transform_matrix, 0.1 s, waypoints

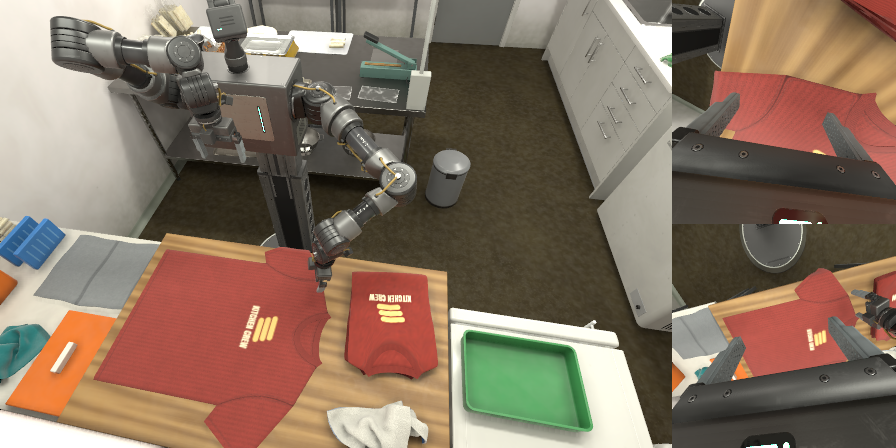R 316 20 471, 0 0 -100, 0 100 0, 110. L 447 307 92, -12 -23 -97, 94 30 -18, 110. Base. Camera 1009 511 1143, -59 -14 -79, -19 98 -3
right matrix: -1.000 0.000 0.000 0.316 0.000 1.000 -0.001 0.020 0.000 -0.001 -1.000 0.471; gripper: 0.110
left matrix: -0.332 0.936 -0.115 0.447 0.925 0.300 -0.233 0.307 -0.184 -0.184 -0.966 0.092; gripper: 0.110
base: 0.000 0.000 0.000

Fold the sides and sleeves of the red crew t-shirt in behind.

right matrix: -1.000 0.000 0.000 0.316 0.000 1.000 0.000 0.020 0.000 0.000 -1.000 0.470
left matrix: -0.171 0.983 -0.070 0.472 0.979 0.161 -0.125 0.308 -0.111 -0.090 -0.990 0.098
base: 0.000 0.000 0.001
